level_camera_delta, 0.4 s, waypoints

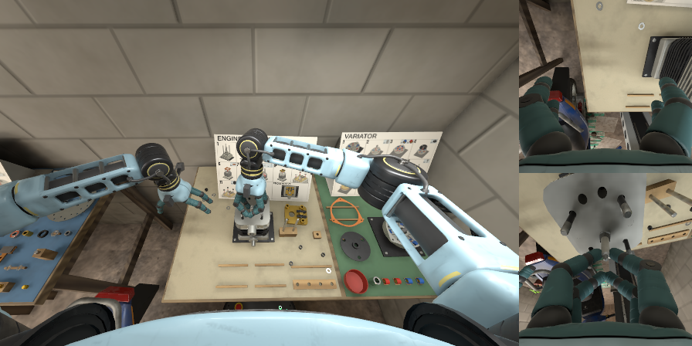R -28 499 244, -6 94 -35, 97 -3 -25, 6, tips 18 -11 130, 19 12 131, -19 5 128, -19 -6 128. L -244 522 269, 0 100 -1, 100 0 0, 112, tips 19 77 124, 19 -77 124, -19 -77 124, -19 77 125. Base. Head 0 52. Camera 1526, 0 79 62, 100 0 0

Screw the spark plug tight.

R490500512500622501494t500515493i500478489m500487493r500514492 L500500500500500500500t500501499i500500500m500500500r500500500 B500500500
